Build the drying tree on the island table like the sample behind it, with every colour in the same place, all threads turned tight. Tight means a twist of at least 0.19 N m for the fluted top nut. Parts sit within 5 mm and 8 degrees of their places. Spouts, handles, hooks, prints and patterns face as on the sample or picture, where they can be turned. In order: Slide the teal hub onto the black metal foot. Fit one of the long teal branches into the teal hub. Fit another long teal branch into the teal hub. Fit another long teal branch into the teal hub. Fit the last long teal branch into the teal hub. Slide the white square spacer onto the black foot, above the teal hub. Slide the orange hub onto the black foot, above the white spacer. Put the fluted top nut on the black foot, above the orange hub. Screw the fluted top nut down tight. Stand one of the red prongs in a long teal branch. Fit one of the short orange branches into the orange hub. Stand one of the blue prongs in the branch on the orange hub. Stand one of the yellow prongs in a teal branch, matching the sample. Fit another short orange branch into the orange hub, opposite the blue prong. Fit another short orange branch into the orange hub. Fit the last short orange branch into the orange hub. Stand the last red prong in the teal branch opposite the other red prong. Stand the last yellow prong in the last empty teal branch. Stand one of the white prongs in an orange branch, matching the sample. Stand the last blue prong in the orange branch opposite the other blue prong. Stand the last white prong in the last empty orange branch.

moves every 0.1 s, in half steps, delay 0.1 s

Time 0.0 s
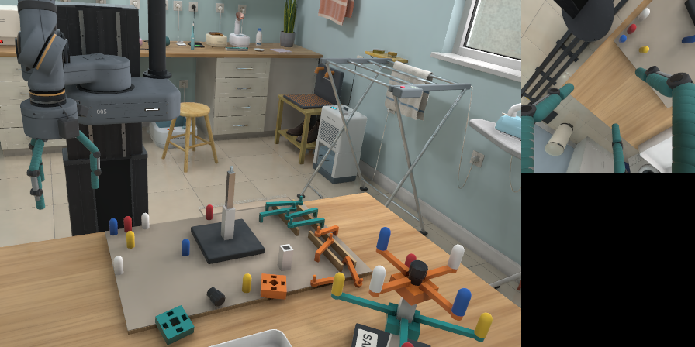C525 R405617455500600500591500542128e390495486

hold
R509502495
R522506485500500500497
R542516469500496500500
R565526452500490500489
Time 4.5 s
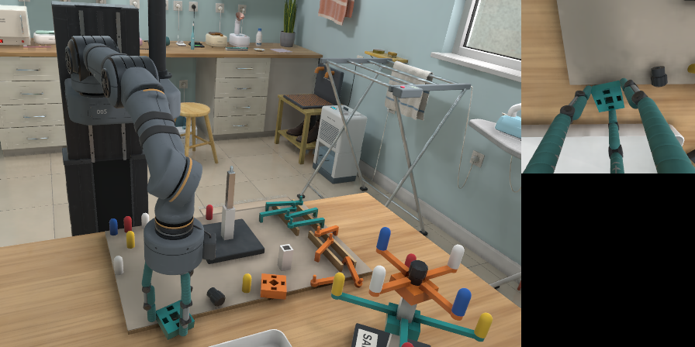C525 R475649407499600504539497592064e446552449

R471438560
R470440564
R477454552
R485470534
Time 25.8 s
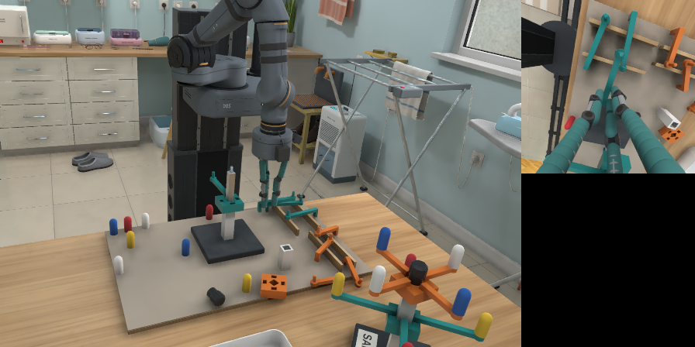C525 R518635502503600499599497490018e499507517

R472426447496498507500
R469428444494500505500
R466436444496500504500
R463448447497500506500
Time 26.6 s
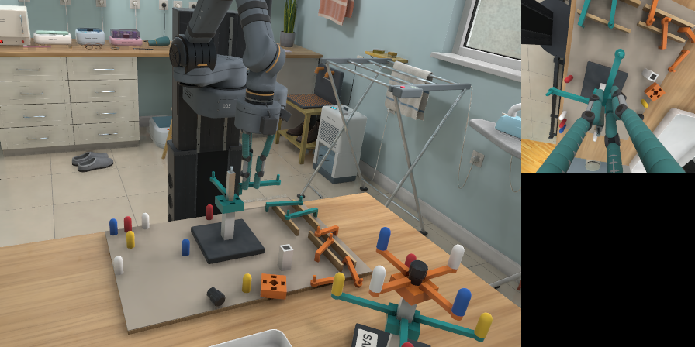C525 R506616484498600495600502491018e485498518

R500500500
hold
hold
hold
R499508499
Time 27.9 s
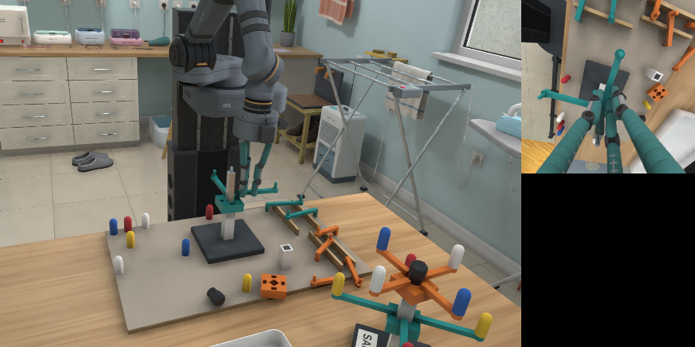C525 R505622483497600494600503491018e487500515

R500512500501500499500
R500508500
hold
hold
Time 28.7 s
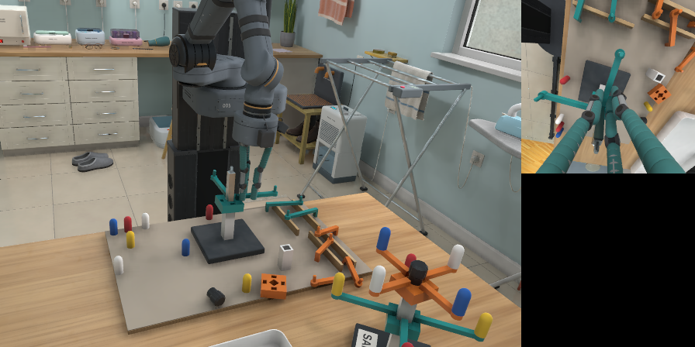C525 R505624483497600496600503491018e488502513

R501520499503500497500
R501514499
R501506499500500500500
R501502499
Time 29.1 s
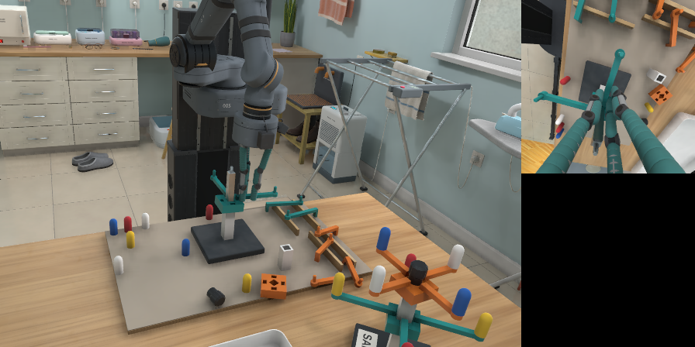C525 R505624483497600497600503491018e488502513

R501500499500500500500
hold
hold
R501500499500500500510
R501500499500500500508
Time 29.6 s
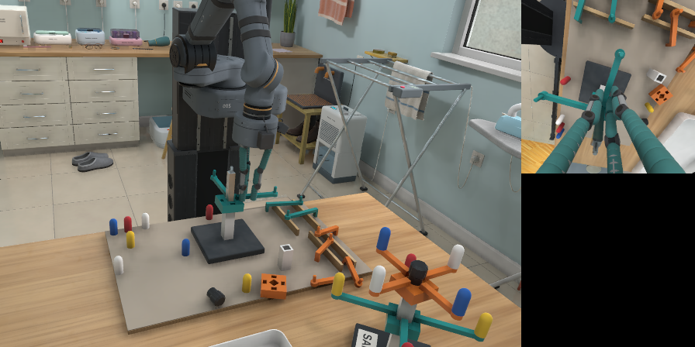C525 R505624483497600497599503490018e488502512

hold
hold
R500498500
R499482501
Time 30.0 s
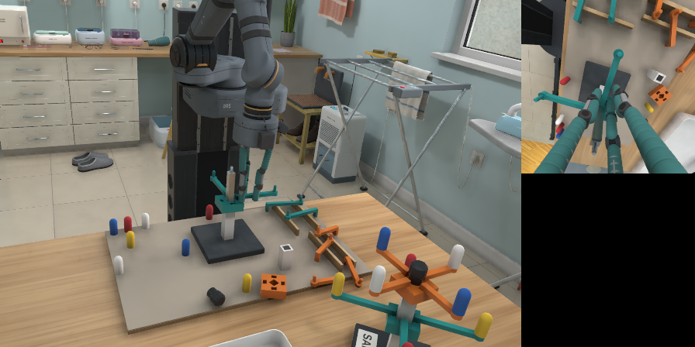C525 R505624483497600497599503490026e488502513

R501464501
R517450512500498500500
R535444525500496500500
R558460541503494500500
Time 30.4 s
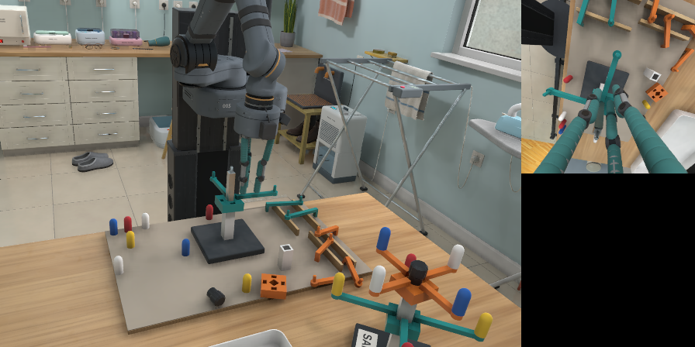C525 R507615484497600497600502491026e486496519

R576482555503494500500
R583500556501496499500
R582510558501496499500
R580518559501494499500e552516517
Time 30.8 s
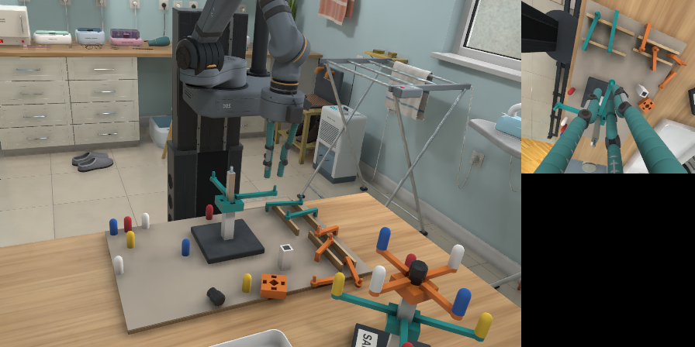C525 R522611494498600497600502495026e493495523

R579524558501494499500e556518516
R576534555503494497500
R574546549502494496500
R562556543502494496500
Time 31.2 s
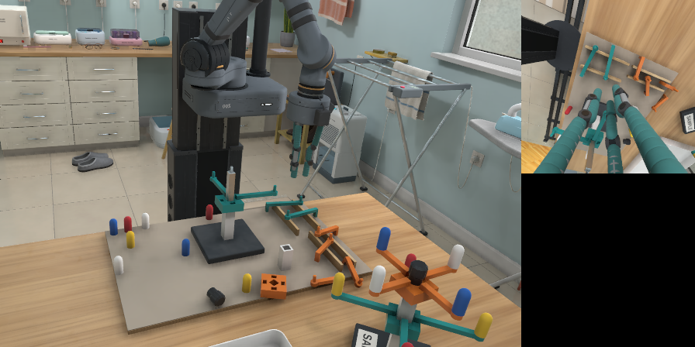C525 R539617507498600498600502499026e507498527

R547562535
R533568524500496497500
R522572515500496497500
R511562509
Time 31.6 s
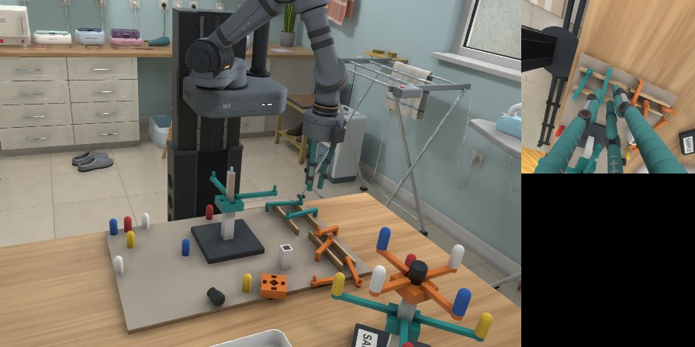C525 R551632515499600499600501504026e524510527

R506544503501498499500
R500522500
hold
hold
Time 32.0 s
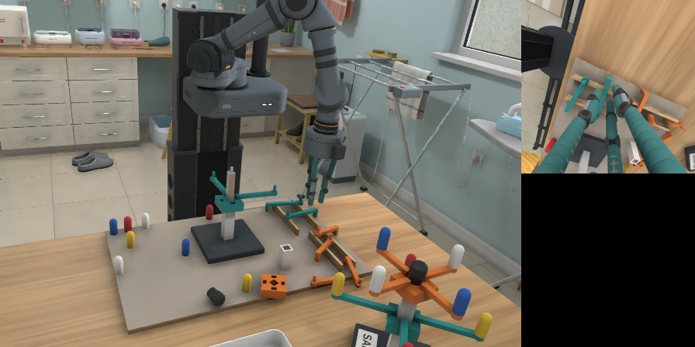C525 R552641516500600499600500505026e527514526

hold
R500518500500500497500
R499536499
R499540499
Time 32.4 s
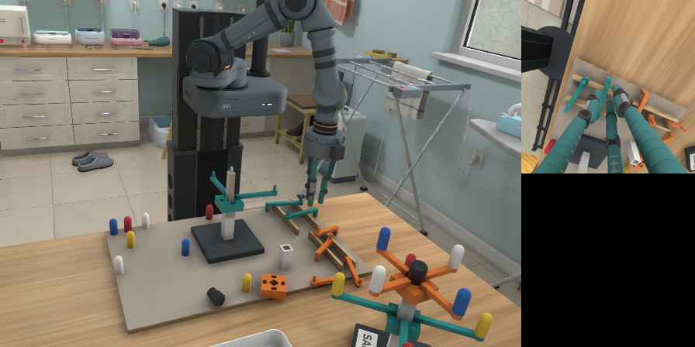C525 R552643516501600499600499505026e528517525

R500534500
R501520501
hold
R500500500
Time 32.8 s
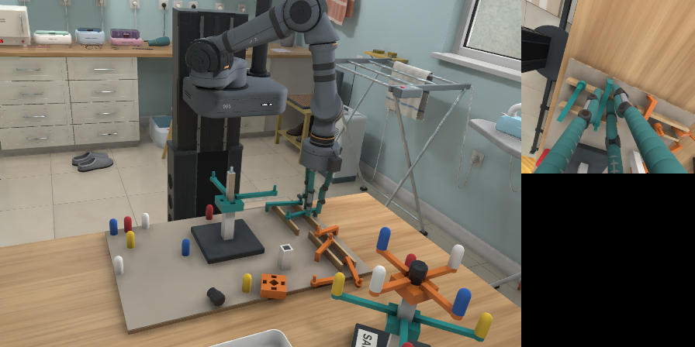C525 R552649516501600499600499505026e530521524

R500500500500498500483
hold
R500502500500500500500
hold
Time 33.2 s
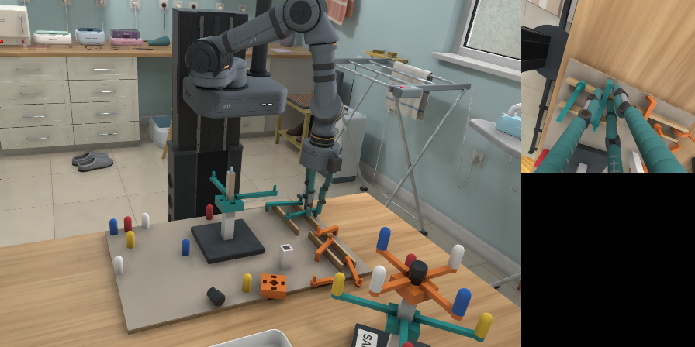C525 R552649516501600499600499505026e530521524

hold
hold
hold
hold
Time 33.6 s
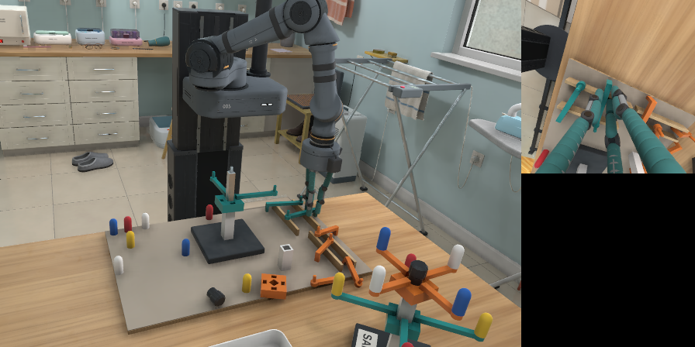C525 R552649516501600499600499505019e530521524

hold
hold
R500496500
R500478500
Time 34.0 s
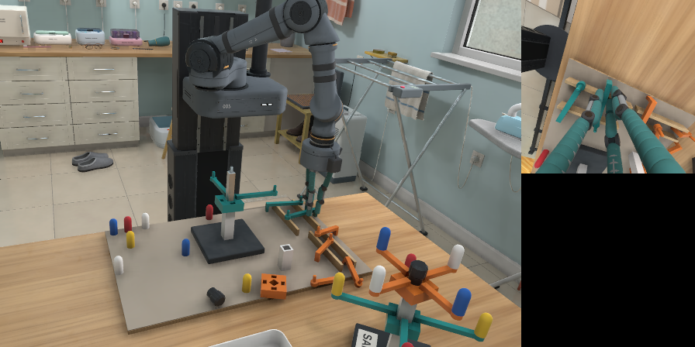C525 R552649516501600499600499505018e530521524

R496456501
R479432504500502500500
R456418506
R435420509500502500500
